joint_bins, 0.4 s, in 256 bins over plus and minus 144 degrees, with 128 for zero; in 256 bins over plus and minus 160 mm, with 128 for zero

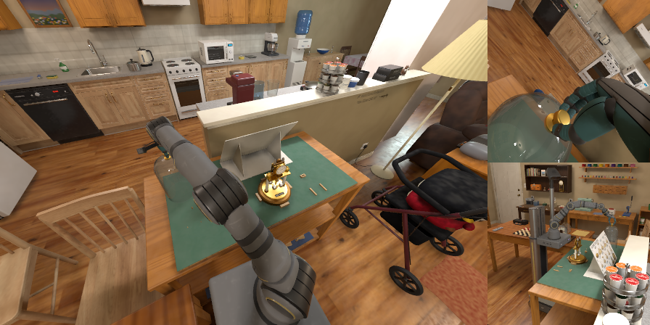R joints -38 37 -23 61 6 43 11, 627 238 275, 10 2 -99, 98 18 10, 17, tips 13 23 104, 20 54 105, 5 52 105. Torso joints 583. Base. Camera 18 129 711, 68 -27 -68, -37 -93 0

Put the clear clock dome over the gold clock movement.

128 125 127 125 127 134 128 6 128 132 126 128 125 127 128 126 127 128 128 128 128
